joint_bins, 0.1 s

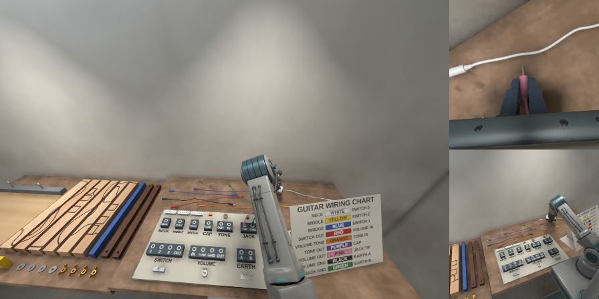R joints -14 60 -32 90 66 12 151, 719 -128 15, 45 -25 -85, -49 -87 0, 10. Torso joints 586. Base. Camera 13 155 770, 85 5 -53, 6 -100 0

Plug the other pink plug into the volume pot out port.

124 126 123 131 125 130 129 0 128 128 128 128
